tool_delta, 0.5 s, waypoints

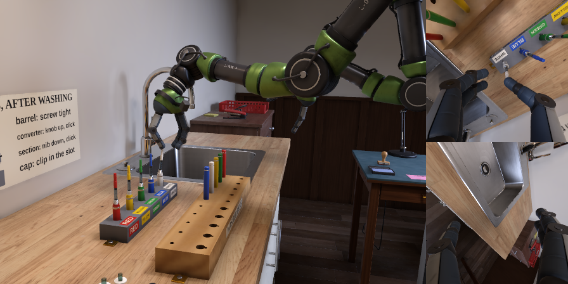R 261 164 1353, -56 70 44, -54 -72 44, 126, tips 0 -75 146, 12 74 147, -12 74 147. L -119 213 1007, -2 100 0, -83 -2 -56, 27, tips 0 21 143, 12 -23 147, -12 -23 146. Base. Camera 365, 0 20 98, 100 -2 0

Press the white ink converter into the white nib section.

R501501501501500500500i500500500m500500500 L503499514503502500507t500508504i500500500m500501500 B500501500
